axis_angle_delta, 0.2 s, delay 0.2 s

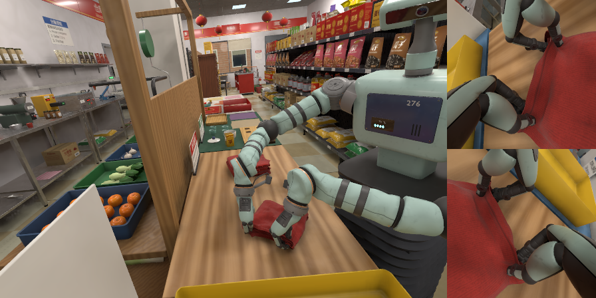R 571 -129 836, -13 -18 -97, 60 77 -22, 2, tips 13 26 105, 17 39 105, 6 41 105. L 517 -27 836, -22 1 -98, -98 1 22, 0, tips 13 -27 105, 17 -41 105, 3 -39 106. Base. Camera 842 330 1333, -39 -84 -37, -89 45 -10

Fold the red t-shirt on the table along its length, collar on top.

right position: -0.2 -0.1 1.7; rotation: 0.80 -0.59 -0.06 4.4; gripper: 0.0; thumb: 0.3 2.7 -1.1; index: -0.2 -1.6 -0.9; middle: -0.1 -0.8 -0.4
left position: -0.3 -0.1 1.6; rotation: -0.09 -1.00 -0.01 4.4; gripper: 0.0; thumb: 0.2 -2.7 -1.2; index: -0.1 1.6 -0.8; middle: 0.1 0.9 -0.5
base: 0.0 0.0 0.0
